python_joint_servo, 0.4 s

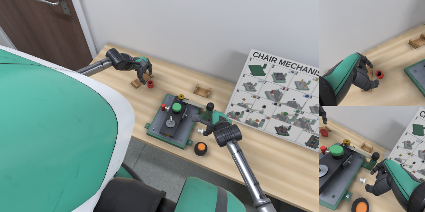R joints 12 45 -39 106 25 -49 50, 451 -165 876, 0 25 -97, 100 0 0, 22, tips 15 21 125, 15 72 125, 6 43 74, -10 40 66, -21 39 60. L joints 36 31 -47 74 38 -45 36, 582 161 881, 0 -26 -97, -100 -1 0, 29, tips 15 -16 125, 15 -77 125, 7 -43 74, -10 -40 66, -21 -40 59. Torso joints 398. Base. Camera 9 -166 1664, 49 23 -84, 41 -91 -1
right.servo_j([0.215, 0.787, -0.687, 1.843, 0.431, -0.849, 0.878])
right.gripper.move(0.022)
right.move_thumb(0.015, 0.021, 0.125)
right.move_index(0.015, 0.072, 0.125)
right.move_middle(0.006, 0.043, 0.074)
right.move_ring(-0.010, 0.040, 0.066)
right.move_little(-0.021, 0.039, 0.060)
left.servo_j([0.626, 0.548, -0.814, 1.295, 0.667, -0.785, 0.630])
left.gripper.move(0.029)
left.move_thumb(0.015, -0.016, 0.125)
left.move_index(0.015, -0.077, 0.125)
left.move_middle(0.007, -0.043, 0.074)
left.move_ring(-0.010, -0.040, 0.066)
left.move_little(-0.021, -0.040, 0.059)
torso.move(0.398)
base.move(0.000, 0.000, 0.000)

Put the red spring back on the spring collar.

right.servo_j([0.216, 0.786, -0.687, 1.840, 0.432, -0.848, 0.876])
right.gripper.move(0.021)
right.move_thumb(0.014, 0.021, 0.124)
right.move_middle(0.006, 0.043, 0.075)
right.move_little(-0.021, 0.040, 0.060)
left.servo_j([0.624, 0.530, -0.819, 1.268, 0.656, -0.766, 0.628])
left.move_thumb(0.015, -0.017, 0.125)
left.move_middle(0.007, -0.044, 0.073)
left.move_little(-0.022, -0.040, 0.059)
